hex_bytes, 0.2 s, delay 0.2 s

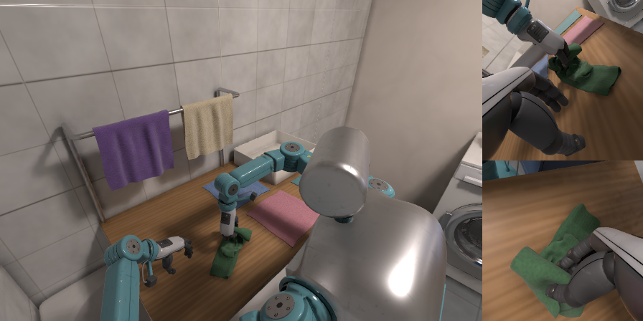R -34 698 644, 19 85 49, -32 52 -79, 9, tips 15 30 125, 21 54 126, 4 55 125. L -203 674 492, 10 99 14, -60 17 -78, 50, tips 15 -14 125, 21 -79 126, 4 -79 126. Base. Camera 762, -1 51 86, 100 1 0

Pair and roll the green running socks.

7EE8A27FF7F87D87B4FFF8008008008008008008008008008008008008008008007AF800800800800800800800800800800800800
